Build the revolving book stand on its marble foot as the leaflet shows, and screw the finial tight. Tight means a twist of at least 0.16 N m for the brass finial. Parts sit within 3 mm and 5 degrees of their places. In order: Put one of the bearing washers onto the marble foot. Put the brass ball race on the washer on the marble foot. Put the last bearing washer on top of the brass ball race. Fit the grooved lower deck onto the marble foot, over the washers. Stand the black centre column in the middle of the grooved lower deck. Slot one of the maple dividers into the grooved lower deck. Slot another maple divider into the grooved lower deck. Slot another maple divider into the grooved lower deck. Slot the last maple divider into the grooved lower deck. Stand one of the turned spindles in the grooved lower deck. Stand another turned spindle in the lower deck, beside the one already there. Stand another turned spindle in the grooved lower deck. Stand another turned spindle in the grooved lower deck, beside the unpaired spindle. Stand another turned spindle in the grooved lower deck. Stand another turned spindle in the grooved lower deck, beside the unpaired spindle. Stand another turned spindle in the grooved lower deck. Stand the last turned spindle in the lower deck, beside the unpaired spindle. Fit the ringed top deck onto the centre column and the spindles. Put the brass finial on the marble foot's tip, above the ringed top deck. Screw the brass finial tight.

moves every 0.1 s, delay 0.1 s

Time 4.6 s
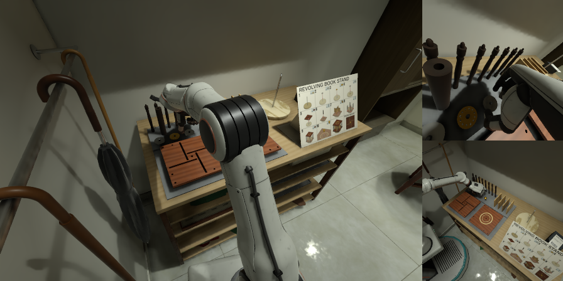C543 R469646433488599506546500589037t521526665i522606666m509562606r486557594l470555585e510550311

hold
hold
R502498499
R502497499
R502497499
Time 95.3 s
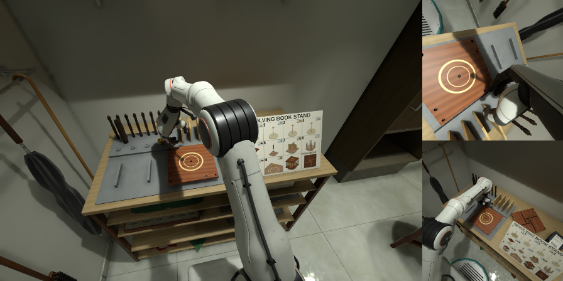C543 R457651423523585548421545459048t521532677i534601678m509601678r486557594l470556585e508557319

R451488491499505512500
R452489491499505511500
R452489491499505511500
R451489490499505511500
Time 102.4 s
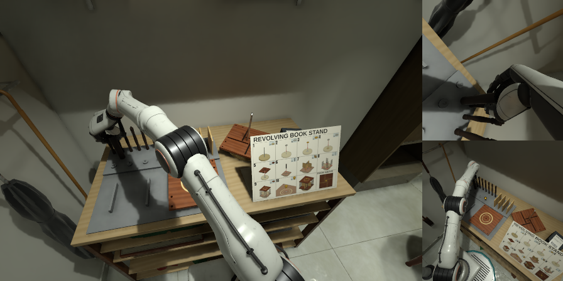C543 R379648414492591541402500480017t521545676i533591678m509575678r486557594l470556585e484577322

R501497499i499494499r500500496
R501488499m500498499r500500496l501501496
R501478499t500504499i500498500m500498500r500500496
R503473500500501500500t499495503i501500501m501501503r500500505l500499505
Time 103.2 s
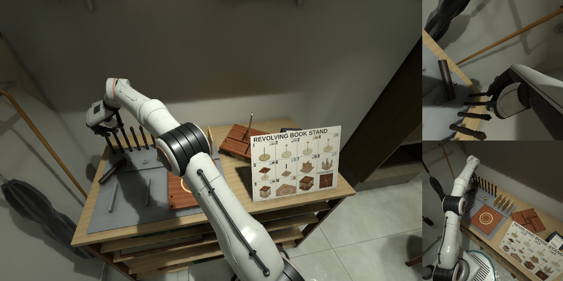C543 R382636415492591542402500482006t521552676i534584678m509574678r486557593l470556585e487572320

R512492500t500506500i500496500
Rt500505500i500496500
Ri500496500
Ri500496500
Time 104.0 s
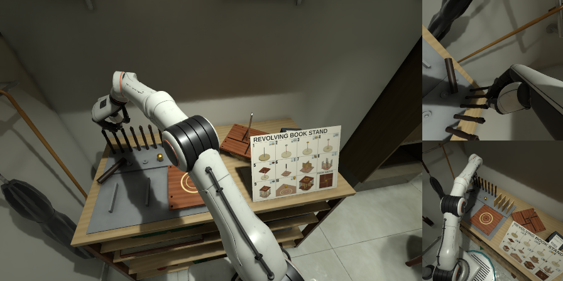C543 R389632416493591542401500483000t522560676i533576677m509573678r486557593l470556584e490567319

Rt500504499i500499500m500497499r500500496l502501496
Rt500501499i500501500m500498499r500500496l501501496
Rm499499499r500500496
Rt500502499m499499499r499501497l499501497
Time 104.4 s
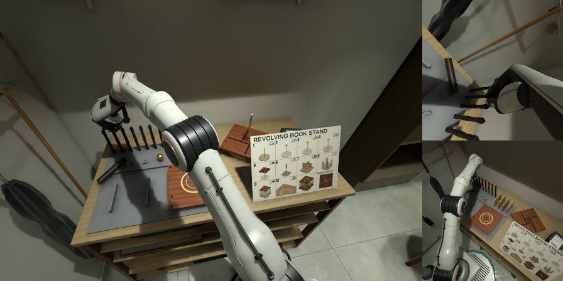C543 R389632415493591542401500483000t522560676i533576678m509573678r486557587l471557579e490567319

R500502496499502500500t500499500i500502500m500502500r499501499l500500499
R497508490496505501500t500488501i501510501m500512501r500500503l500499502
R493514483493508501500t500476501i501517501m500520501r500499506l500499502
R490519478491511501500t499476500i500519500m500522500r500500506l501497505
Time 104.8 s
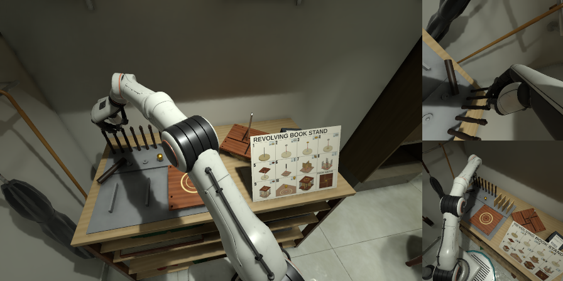C543 R388634414494592539401499487000t522557676i533579678m509577678r486558586l470557577e490567318

R488522475490513501500i500514500m500515500r500501505l501498504
R489523476491513501500r500500503l501499503
R489523475491512501500t500498500r500500502l500500502
R490523475491512501500l500501502
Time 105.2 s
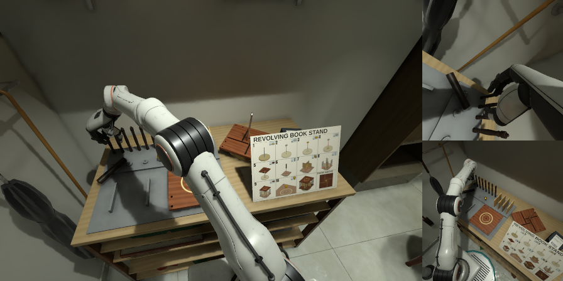C543 R383644403499597526400498506045t521534676i534599678m509600678r486557593l470555582e487566315

R489524474491513501500
R490524475491513502500
R489523475492512502500
R490522476493512502500
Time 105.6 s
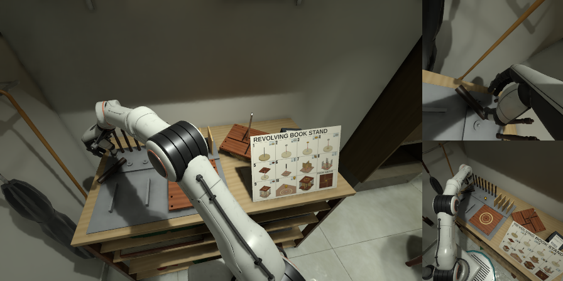C543 R378655392501599511403499526046t521533676i534600678m509600678r486557594l470555584e484566312

R491519478494510502500
R495514484495507501500
R497507490497505501500
hold
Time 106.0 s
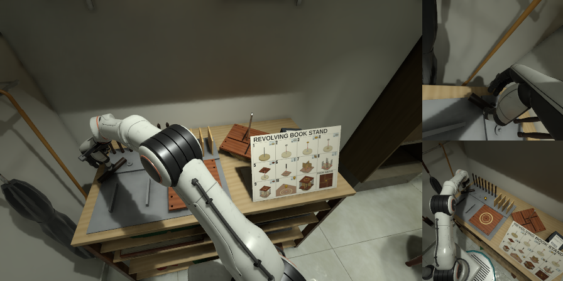C543 R374664383500600501408500540046t521533676i534600678m509600678r486557594l470555584e481567310

R501499499
hold
hold
hold
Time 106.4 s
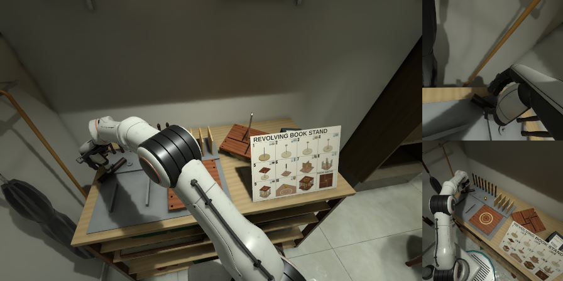C543 R374665382500600500409500542046t521533676i534600678m509600678r486557594l470555584e481567310

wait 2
R501509499
R501519499500501500500t500502501i500497500m500497500
R501523499t501503500i499498500m500498499
R501519499500501500500t501510498i499495499m500495498r500500497l501501497
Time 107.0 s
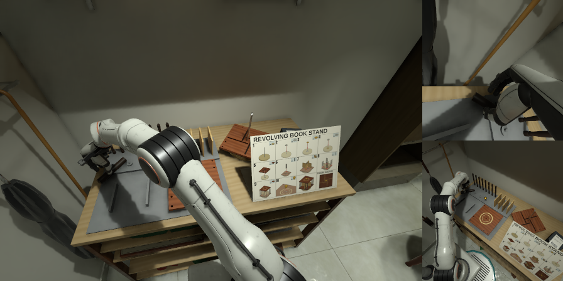C543 R374669382500600500409500543045t521533677i534599678m509600678r486557594l470555584e480568310

R501515499t500504500i500495500m500495500r499500500l501500500
R501511499t500502501m500497501r500500501l500500501
R501505499t500501501i500496500m500497501
Rt500504500i500495500m500495500
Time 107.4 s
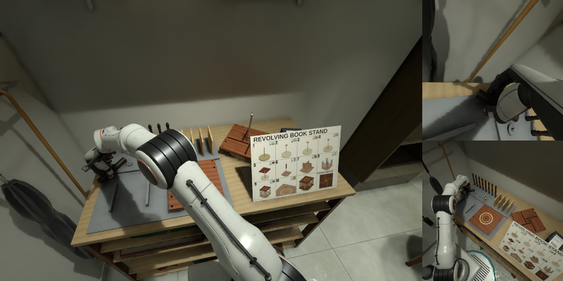C543 R374677382500600500410501543034t522539677i534593678m509594678r486557593l470556584e479571311

Rt500505500i500495500m500495500
Rt500505500i500495500m500495500
Rt500502499i500498499m500499499
Rt501511496i499495498m500495497r500500497l501500498
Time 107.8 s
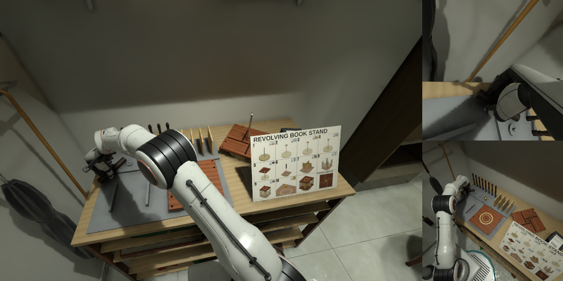C543 R374677381500600500410500543026t522542677i534589678m509590678r486557594l469556584e479571311

Rt502521494i498491497m500491496r500500496l501501496
Rt502525493i498488497m500489496r500500496
Rt502523493i498488496r500500496l501501496
Rt501522493i498487496m499488496r500500496l501501497
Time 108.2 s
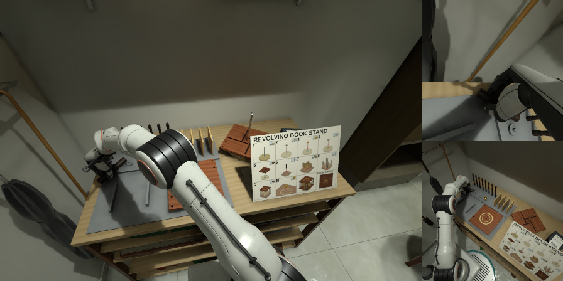C543 R374677381500600500410500543023t522545676i533589678m509589677r486557590l470557581e479571311

Rr500500496l500501497
Rr499501496l500501497
hold
R501494500r500501496l500501497
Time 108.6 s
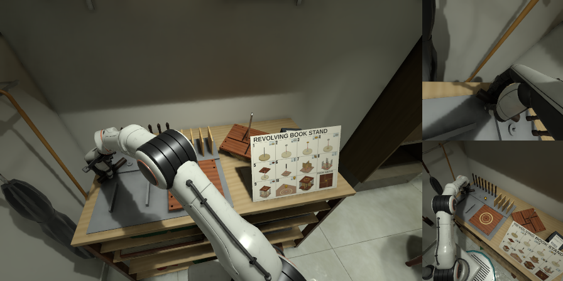C543 R374677381500600500410500543023t522545676i533588678m509588678r486558585l470558577e479571311

R501489500
R501480499m500489495r500501497l500501497
R501474499
R501471499r499502498
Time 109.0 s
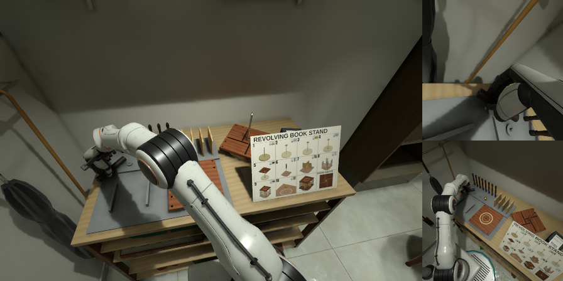C543 R374673381500600500410500543023t522545676i533588678m509589678r486559581l469559573e479569311

R501475499
R501485499
hold
hold
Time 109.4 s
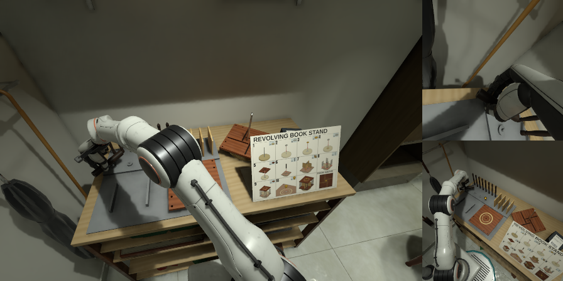C543 R374663382500600500410500543023t522545676i533588678m509589678r486560580l469560572e481566309

hold
hold
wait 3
R509494502503497497500
R518491504506494493500
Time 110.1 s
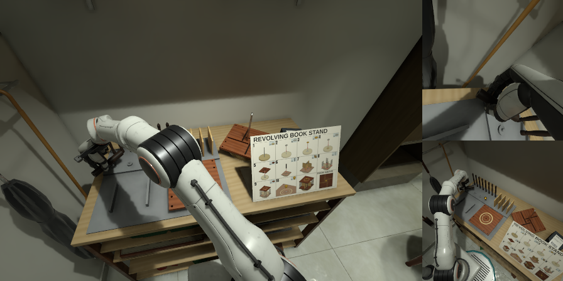C543 R374663382501600500410501543023t522545676i533588678m509589678r486560580l469560572e481566309

R528486506509491489500
R535485508511488484500
R540482510512486482500
R542482510511486481500
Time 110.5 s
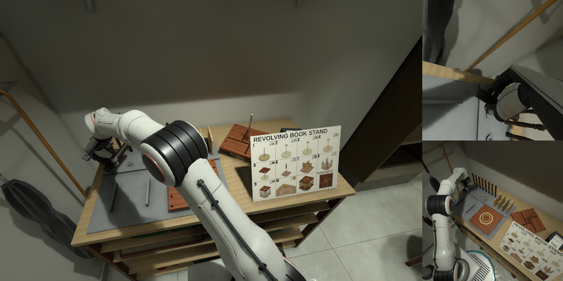C543 R387658386518597516405512529023t522545676i533588678m509589678r486560580l469560572e484562307

R543482510510486480500
R543483510509486479500
R543483510509486478500
R544484510508486478500
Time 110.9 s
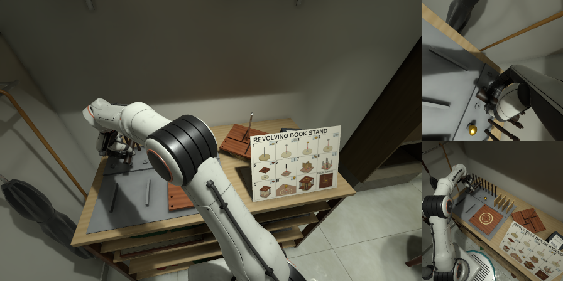C543 R407650392538585536408536513023t522545676i533588678m509589678r486560580l469560572e489557304

R544483510507486478500
R544483511507486477500
R544484511506486477500
R545484510505487477500
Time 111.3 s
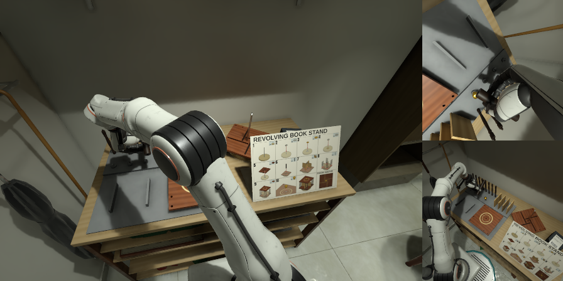C543 R426643398552565555422563499023t522545676i533588678m509589678r486560580l469560572e492553302

R545484510504487477500
R545484511503487477500
R546485512502488477500
R546485511501489476500m499488494r500501499
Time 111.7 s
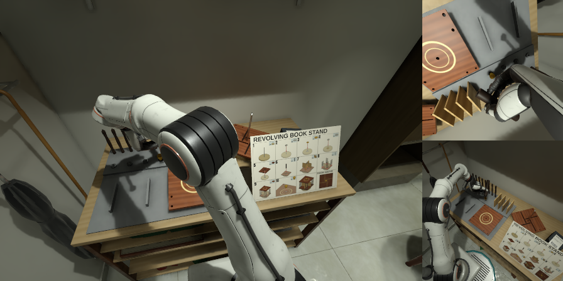C543 R446635404556544570448584489023t521545676i533588678m509589678r486560580l469560572e496550299

R546484511501489476500
R547483511500489476500
R548483512499489476500
R548484512499489475500
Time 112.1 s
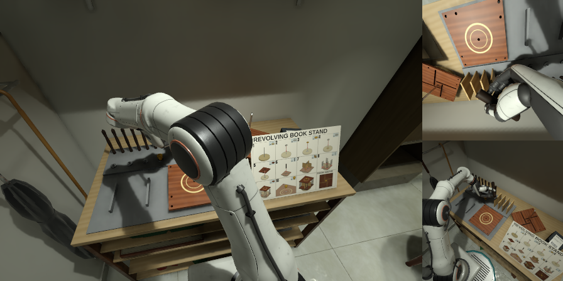C543 R466628410554524581482597483023t521545676i533588678m509589677r486561579l469560572e501547298

R549484512499490475500
R548483512498491475500
R549482512497491476500
R549483512496491476500
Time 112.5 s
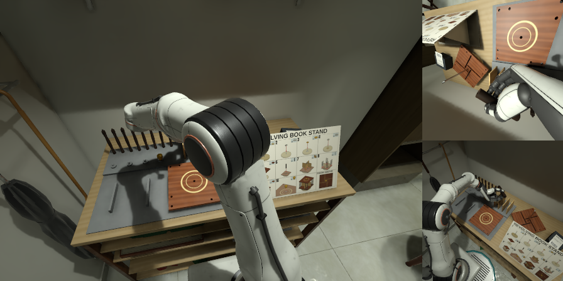C543 R486620416546508589521596481023t521545676i533588678m509589677r486561579l469560572e506544297

R550482512496492475500
R550482513496493475500
R549482513496494476500
R549482512495494475500
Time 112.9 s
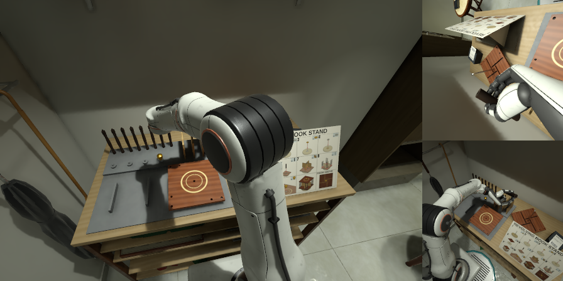C543 R506612423534500594556580480022t521545676i533588678m509589677r486561579l469560572e512542295

R549482512494494475500
R549482512494495476500
R547482512494495476500
R545483511494496476500
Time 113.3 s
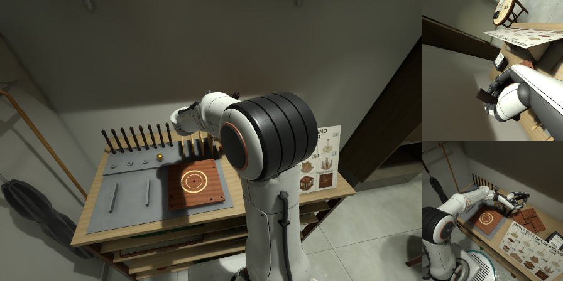C543 R526604429523498597583553481022t521545676i533588678m509589677r486561579l469560572e519540294

R543483511494496476500
R541483511494497477500
R535486508495498480500
R529488507496498483500
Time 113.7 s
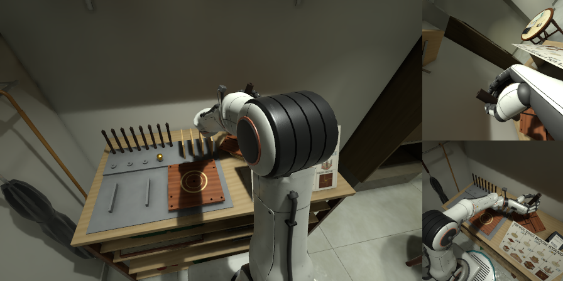C543 R543597435516501599597519484022t521545676i533588678m509589677r486561579l469560572e524539294

R522491505497499487500
R515494503498500491500t503521493m499488495
R508497501499500495500
hold
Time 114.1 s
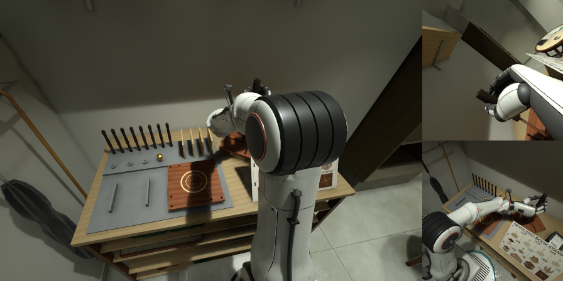C543 R551594437514503599599501486023t522545676i533588678m509589677r486561579l469560572e527539295

hold
R500499499501501500500
hold
hold
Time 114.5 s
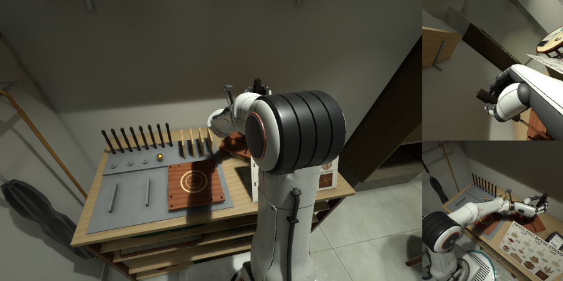C543 R552594437515503599599500485023t522545676i533588678m508588677r486561579l469560572e527539296

hold
hold
hold
R500499498
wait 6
R500504499502500500500
R500509498503500500500
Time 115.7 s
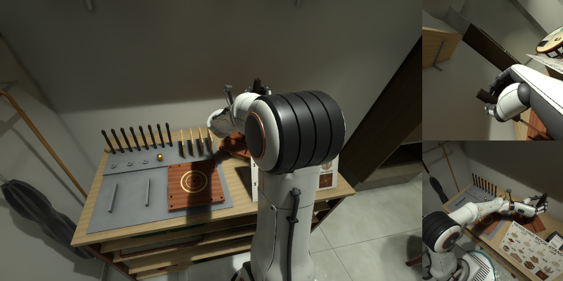C543 R552594437515502599599500485023t522545676i533588678m508588677r486561579l469560572e527540296

R500510498
R501507499
R501505499
R501505499
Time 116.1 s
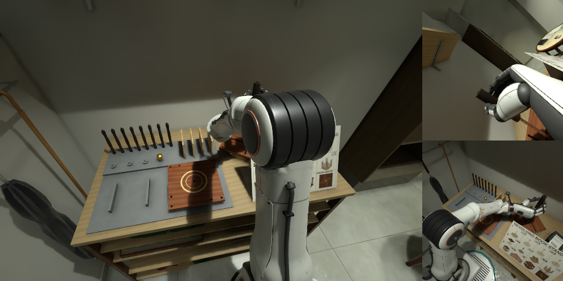C543 R552599437515500599599500485023t522545676i533588678m508588677r486561579l469560572e526541299

hold
hold
hold
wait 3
R500507498
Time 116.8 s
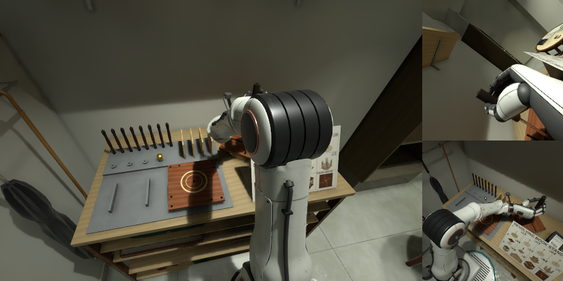C543 R552600437515500599599500485023t522545676i533588678m508588677r486561579l469560572e526541300

R500516498
R500524499
R501528499t501521494i499487496m500489496
R501534499
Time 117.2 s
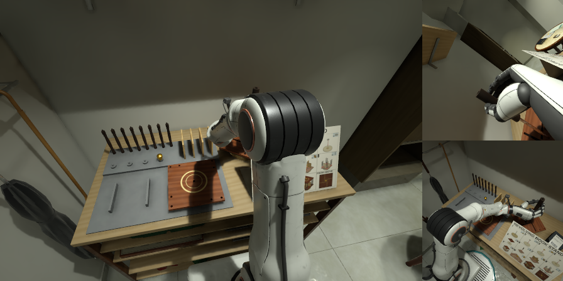C543 R551606437515500599599500485023t522545676i533588678m508588677r486561579l469560572e525543303

R501538499
R501540499
R501540499
R500539499
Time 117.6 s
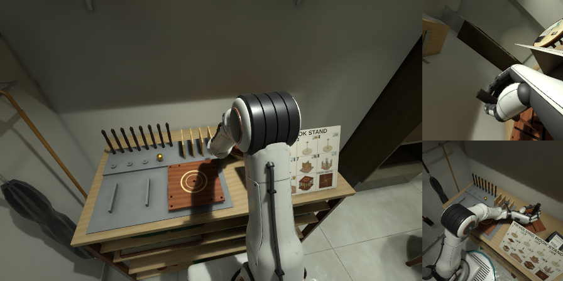C543 R552623437515500599599500485023t522544676i534588678m509588677r486561579l469560572e523549314

R500540498
R500533498
R501525498
R501517499
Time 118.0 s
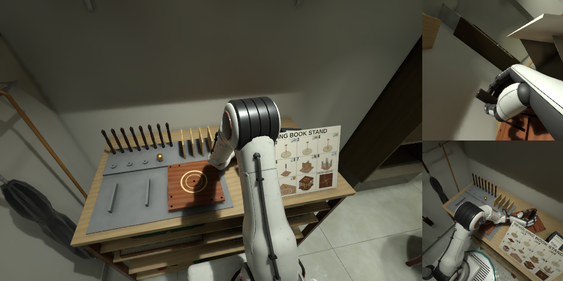C543 R552639437515499599599500485023t522544676i534588678m509588677r486561579l469560572e521558325

R501511499
R500505499
R500501499
hold
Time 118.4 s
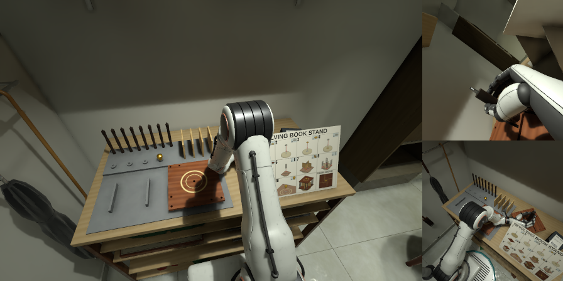C543 R552645437515499599599500485023t522544676i534588678m509588677r486561579l469560572e520561328

hold
Rt501511497i499494498m499495498
Rt499500500i499500500m500499500
Rt500499500i500501500m500501500
Rt500499500i500501500m500501500
Rt500499500i500502500m500502500
Rt500498500i500503500m500503500
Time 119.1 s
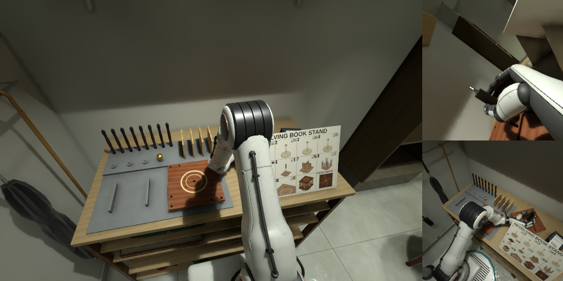C543 R552645437515500599599500485027t522542677i534590678m509590678r486561579l469560572e520562328

Rt500493500i500507500m500507500r500498505l501498504
Rt500494500l500498504
Rr500496506l501497508
Rr500499508l500499505
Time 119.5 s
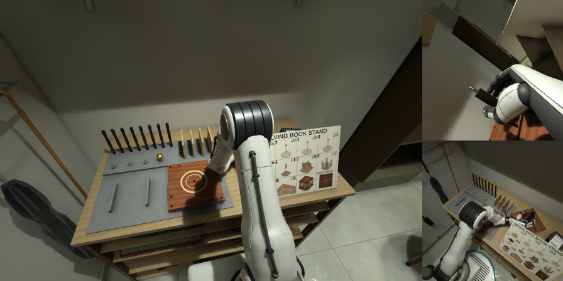C543 R552645437515500599599500485040t522536677i534597678m509597678r486559584l469557576e520562328

Rr500499506l500500504
Rr500501505l501500502
Rr500500503l501500502
Rr500500503l501500502
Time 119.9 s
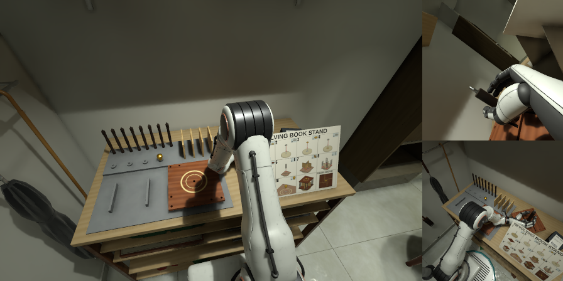C543 R552645437515500599599500485041t522535676i534597678m509597678r486557592l469556582e520562328

Rl500500502
Rl500499502
hold
hold
Rl501500500
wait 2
R499497487t500498500i500502500m500502500
R497495476500501501500t500502500i500497500m500497500
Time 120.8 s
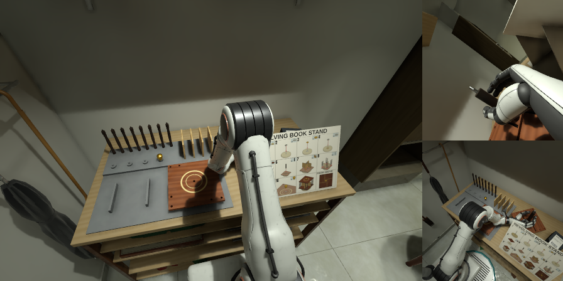C543 R552645437515500599599500485041t522535676i534597678m509597678r486557594l470556584e520562328

R496494476501504503500t500505500i500494500m500495500
R495496483502508505500t500510500
R495497490503515508500t500504500i500494500m500495500
R493497494504520512500t500504500m500495500
